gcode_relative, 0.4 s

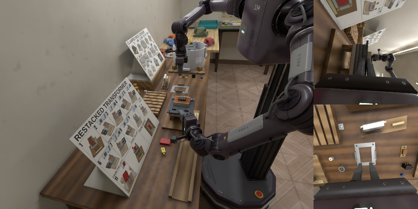R 381 -303 127, 0 0 -100, -27 -96 0, 21. L 426 117 115, 25 -97 -1, 0 -1 100, 6. Base. Camera 514 775 629, 3 -82 -57, -100 0 -6

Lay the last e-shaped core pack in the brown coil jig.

T2 G91 G1 X-2.1 Y-10.0 Z0.5 A0.0 B0.0 C0.0 S0.5
